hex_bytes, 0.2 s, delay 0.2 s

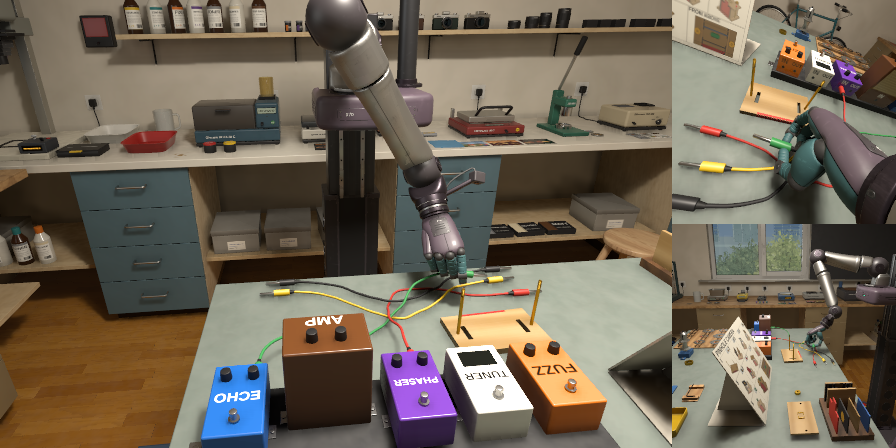R 246 459 745, 31 95 -3, -8 0 -100, 0, tips 17 35 105, 18 57 108, 7 45 63, -11 42 56, -22 41 51. Base. Camera 499, -1 41 91, 100 1 0

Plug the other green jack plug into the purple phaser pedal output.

76A86D7A47B483C92BFFF800800800800800800800800800800800800800800800800800800
